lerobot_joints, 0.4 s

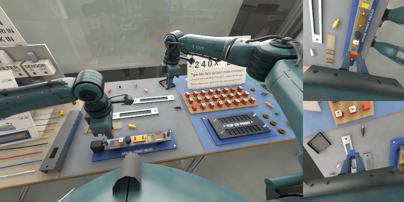R joints 95 25 -100 65 -83 85 -51, 584 -168 934, 0 0 -100, -100 -1 0, 14. L joints 80 37 -84 122 84 -95 -3, 351 104 920, -1 1 -100, -100 -3 0, 19. Torso joints 372. Base. Head -8 45. Camera 110 -12 1302, 70 -10 -71, -14 -99 0
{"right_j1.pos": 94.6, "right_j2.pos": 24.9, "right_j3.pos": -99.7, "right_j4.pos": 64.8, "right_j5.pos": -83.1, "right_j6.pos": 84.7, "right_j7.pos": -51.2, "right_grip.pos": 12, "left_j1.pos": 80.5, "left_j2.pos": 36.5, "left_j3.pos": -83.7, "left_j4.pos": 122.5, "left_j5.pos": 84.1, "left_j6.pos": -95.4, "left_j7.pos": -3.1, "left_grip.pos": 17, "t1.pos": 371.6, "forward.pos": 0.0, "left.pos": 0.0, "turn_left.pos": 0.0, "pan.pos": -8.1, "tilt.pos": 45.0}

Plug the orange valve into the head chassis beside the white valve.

{"right_j1.pos": 94.6, "right_j2.pos": 24.9, "right_j3.pos": -99.7, "right_j4.pos": 64.8, "right_j5.pos": -83.0, "right_j6.pos": 84.7, "right_j7.pos": -51.3, "right_grip.pos": 0, "left_j1.pos": 75.7, "left_j2.pos": 35.7, "left_j3.pos": -87.5, "left_j4.pos": 121.4, "left_j5.pos": 77.5, "left_j6.pos": -91.7, "left_j7.pos": -3.8, "left_grip.pos": 0, "t1.pos": 371.5, "forward.pos": -0.1, "left.pos": -0.2, "turn_left.pos": 0.0, "pan.pos": -8.0, "tilt.pos": 45.0}
